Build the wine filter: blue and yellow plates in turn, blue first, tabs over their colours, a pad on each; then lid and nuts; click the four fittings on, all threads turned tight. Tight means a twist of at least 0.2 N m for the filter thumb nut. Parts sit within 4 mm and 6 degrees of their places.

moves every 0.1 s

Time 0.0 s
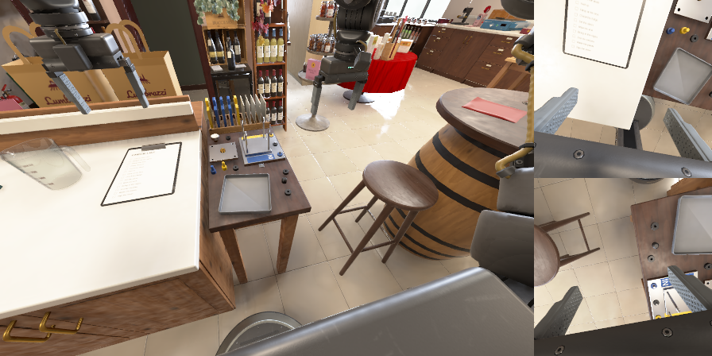C546 R546558378500600500403500474110e576487321 L413544350500600500597500526110e421486286 E485546

hold
E509500
E530500
E553500
E561500
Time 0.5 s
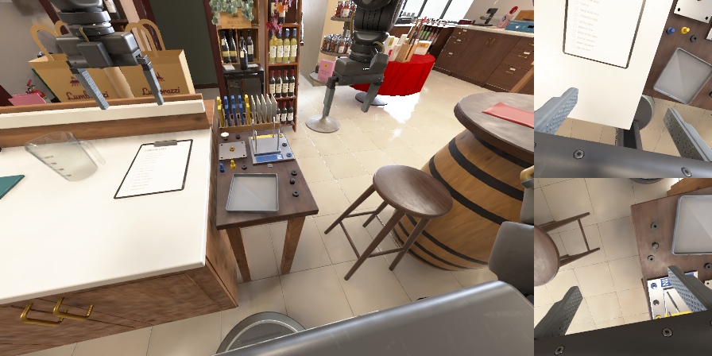C546 R559558373500600500401500483110e583487314 L424544357500600500599500517110e426486293 E490546

E548500
hold
hold
hold
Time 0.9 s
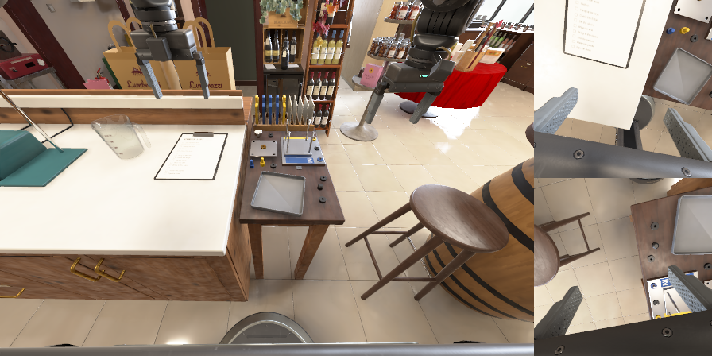C546 R581558361500600500400500499110e596487299 L445544367500600500600500501110e437486304 E500546

hold
hold
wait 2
R500498500 L500498500
R500493500e500494500 L500493500e500494500
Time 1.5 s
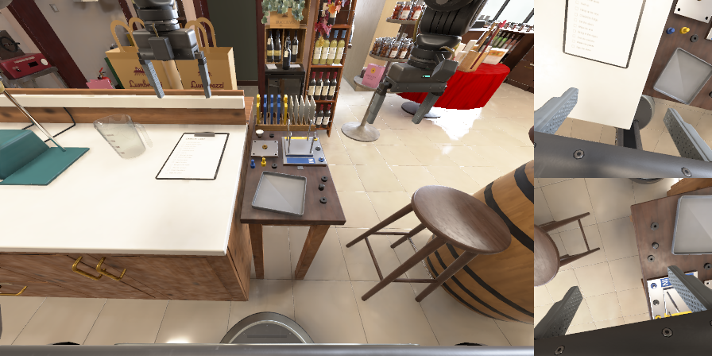C546 R582557361500600500400500499110e596487299 L446544368500600500600500501110e437486304 E500546

R500488500e500487500 L500488500e499487500
R500482500e501481500 L500482499e498481500
R500478499e500479500 L500478499e500479500
R500473499e499476500 L500473500e504477499
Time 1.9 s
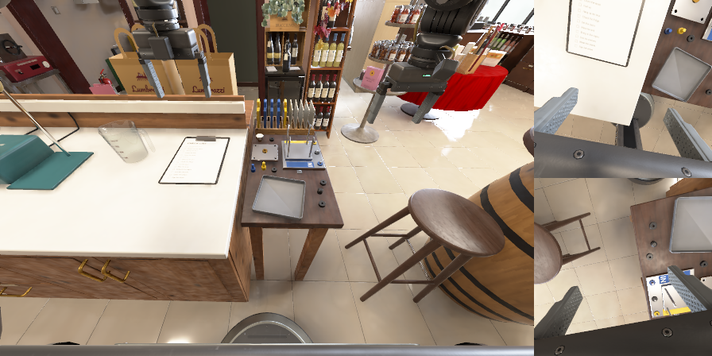C546 R582557361500600500400500499110e596488299 L446544367500600500600500501110e437487304 E500546

R500471500e497474499 L500471500e506477500
R500472500e497474499 L500472500e504477500
R500474500e499475500 L500474500e501476500
R500476500e500476500 L499475500e500476500
